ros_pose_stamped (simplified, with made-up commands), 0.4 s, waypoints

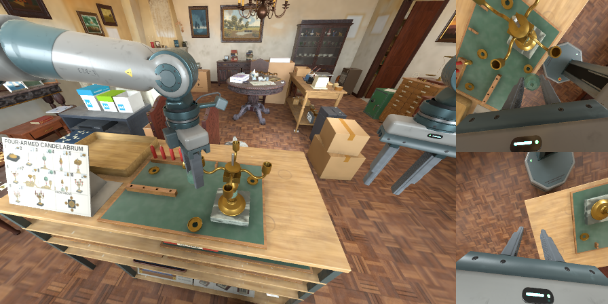R 417 -378 1148, 0 0 -100, 49 87 0, 46. L 430 106 1136, 0 0 -100, -81 -59 0, 41. Base. Camera 141 2 1444, 80 3 -60, 4 -100 0
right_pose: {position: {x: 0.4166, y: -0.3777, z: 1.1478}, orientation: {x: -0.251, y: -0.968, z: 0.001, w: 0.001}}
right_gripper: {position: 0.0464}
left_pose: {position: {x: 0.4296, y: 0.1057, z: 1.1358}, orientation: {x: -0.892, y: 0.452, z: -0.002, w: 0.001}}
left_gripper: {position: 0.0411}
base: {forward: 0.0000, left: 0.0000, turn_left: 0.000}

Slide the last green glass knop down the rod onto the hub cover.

right_pose: {position: {x: 0.4171, y: -0.3780, z: 1.1475}, orientation: {x: -0.251, y: -0.968, z: 0.001, w: 0.001}}
left_pose: {position: {x: 0.5204, y: 0.0035, z: 1.1795}, orientation: {x: -0.871, y: 0.492, z: -0.002, w: -0.001}}
left_gripper: {position: 0.0352}
base: {forward: 0.0000, left: 0.0002, turn_left: 0.000}
